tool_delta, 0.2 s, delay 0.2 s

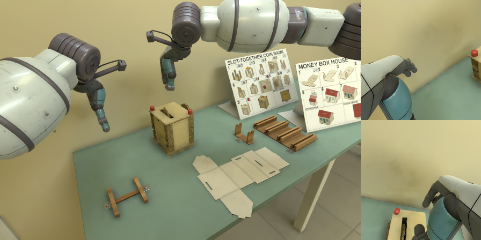R -64 266 703, -14 99 -3, -23 -1 97, 27, tips 24 25 133, 25 91 135, 9 55 92. L -279 313 579, 0 100 0, 46 0 -89, 119, tips 20 32 141, 30 -148 142, 6 -148 143. Base. Camera 517, -3 51 86, 100 6 0

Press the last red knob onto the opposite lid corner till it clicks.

R497497496501499500501t500499500i500500500m500500500 L499499501t501500500i500501499 B500500500
